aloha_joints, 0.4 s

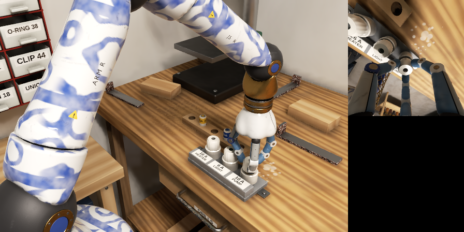R joints 4 32 -24 102 16 50 63, 490 -178 948, 0 0 -100, -15 -99 0, 29, tips 0 -22 146, 18 10 146, -21 11 146. Torso joints 551. Base. Camera -102 -328 1445, 73 44 -53, 50 -87 -4
[0.076, 0.552, -0.416, 1.777, 0.284, 0.873, 1.102, 0.20, 0.000, -0.022, 0.146, 0.018, 0.010, 0.146, -0.021, 0.011, 0.146, 0.551, 0.000, 0.000, 0.000]

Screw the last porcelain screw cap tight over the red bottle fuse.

[-0.062, 0.592, -0.607, 1.777, 0.418, 0.908, 1.911, 0.10, 0.000, -0.011, 0.142, 0.003, 0.006, 0.139, -0.007, 0.002, 0.140, 0.551, 0.000, 0.000, 0.000]
